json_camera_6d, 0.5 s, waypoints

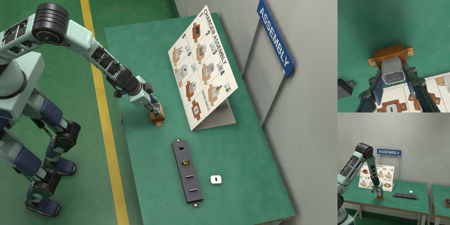R -48 -18 1721, 43 39 81, -22 -83 51, 39. Base. Camera 1508, 4 -53 -85
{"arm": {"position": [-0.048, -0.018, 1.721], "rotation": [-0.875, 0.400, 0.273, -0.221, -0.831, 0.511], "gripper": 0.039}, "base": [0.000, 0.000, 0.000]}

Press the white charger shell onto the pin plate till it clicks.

{"arm": {"position": [-0.048, -0.017, 1.723], "rotation": [-0.881, 0.395, 0.262, -0.220, -0.830, 0.512], "gripper": 0.000}, "base": [0.000, 0.000, 0.000]}
